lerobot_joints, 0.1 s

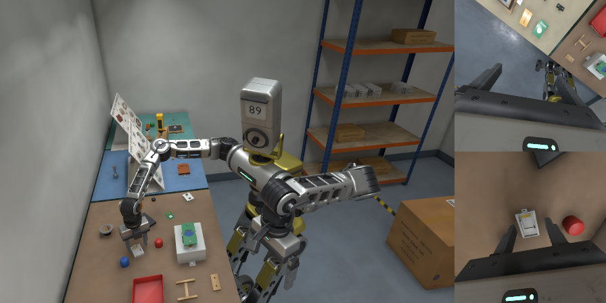R joints 95 29 -117 76 101 -68 134, 527 -183 29, 0 0 -100, -100 2 0, 59. L joints -3 135 14 84 135 -100 6, 363 416 398, 0 0 -100, 0 -100 0, 110. Torso joints 374. Base. Camera 735 758 991, -50 -71 -49, -82 57 2
{"right_j1.pos": 95.1, "right_j2.pos": 29.3, "right_j3.pos": -116.8, "right_j4.pos": 75.8, "right_j5.pos": 100.8, "right_j6.pos": -67.7, "right_j7.pos": 134.4, "right_grip.pos": 53, "left_j1.pos": -3.4, "left_j2.pos": 135.0, "left_j3.pos": 13.8, "left_j4.pos": 84.1, "left_j5.pos": 134.6, "left_j6.pos": -100.5, "left_j7.pos": 5.6, "left_grip.pos": 100, "t1.pos": 374.1, "forward.pos": 0.0, "left.pos": 0.0, "turn_left.pos": 0.0}

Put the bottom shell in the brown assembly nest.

{"right_j1.pos": 94.6, "right_j2.pos": 28.4, "right_j3.pos": -116.5, "right_j4.pos": 74.6, "right_j5.pos": 100.9, "right_j6.pos": -67.7, "right_j7.pos": 134.0, "right_grip.pos": 53, "left_j1.pos": -3.4, "left_j2.pos": 135.0, "left_j3.pos": 13.8, "left_j4.pos": 84.1, "left_j5.pos": 134.6, "left_j6.pos": -100.5, "left_j7.pos": 5.6, "left_grip.pos": 100, "t1.pos": 374.1, "forward.pos": 0.0, "left.pos": 0.0, "turn_left.pos": 0.0}
